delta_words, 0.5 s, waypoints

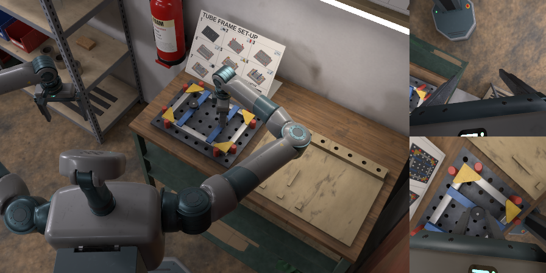R 46 1417 1052, 0 100 0, -10 0 -99, 40. L -541 1272 966, 0 100 0, -100 0 -2, 128. Base. Camera 1510, -2 82 56, 100 2 0

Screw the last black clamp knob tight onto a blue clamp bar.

R right 0 ccw 2 close 9 L right 0 tipaway 0 B500500500
